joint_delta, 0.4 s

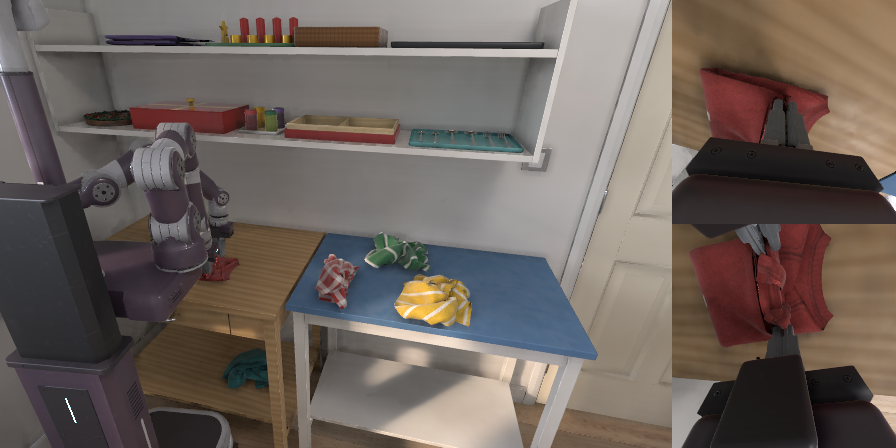R joints -12 -15 82 106 -11 -13 24, 309 -127 848, 32 11 -94, 0 -99 -12, 3. L joints -41 75 -23 86 0 47 -136, 426 -126 847, -7 7 -99, 5 -100 -7, 7. Torso joints 718. Base. Camera -749 -671 1537, 90 8 -42, 9 -100 1

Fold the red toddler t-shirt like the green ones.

R524533495500459469518497 L494515501484496501502501 B500500500
